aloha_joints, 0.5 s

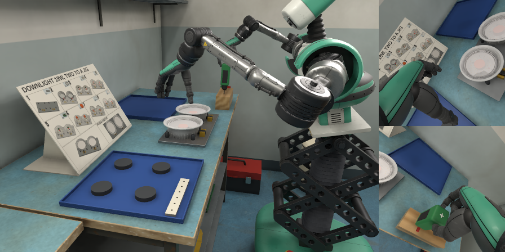R joints 128 86 -88 134 82 -82 47, 445 -273 1002, 1 0 -100, 100 1 1, 23, tips 15 20 124, 15 73 125, 7 45 63, -10 42 56, -22 41 51. L joints 79 74 -44 108 90 -77 2, 533 300 981, -1 0 -100, -87 50 1, 96, tips 15 12 123, 21 -106 124, 4 -106 125, -12 -107 122, -28 -103 103. Torso joints 160. Base. Camera 279 1169 1229, 22 -91 -36, -97 -24 0
[1.380, 1.286, -0.762, 1.878, 1.565, -1.342, 0.027, 1.00, 0.015, 0.012, 0.123, 0.021, -0.106, 0.124, 0.004, -0.106, 0.125, -0.012, -0.107, 0.122, -0.028, -0.103, 0.103, 2.237, 1.509, -1.542, 2.335, 1.431, -1.433, 0.825, 0.24, 0.015, 0.020, 0.124, 0.015, 0.073, 0.125, 0.007, 0.045, 0.063, -0.010, 0.042, 0.056, -0.022, 0.041, 0.051, 0.160, 0.000, 0.000, 0.000]

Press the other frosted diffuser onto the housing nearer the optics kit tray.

[1.379, 1.286, -0.762, 1.878, 1.565, -1.341, 0.027, 0.99, 0.015, 0.013, 0.123, 0.021, -0.105, 0.124, 0.004, -0.106, 0.125, -0.012, -0.107, 0.122, -0.028, -0.104, 0.103, 2.237, 1.510, -1.541, 2.336, 1.429, -1.436, 0.830, 0.30, 0.015, 0.016, 0.124, 0.015, 0.076, 0.125, 0.007, 0.044, 0.063, -0.010, 0.042, 0.056, -0.021, 0.041, 0.052, 0.160, 0.000, 0.000, 0.000]
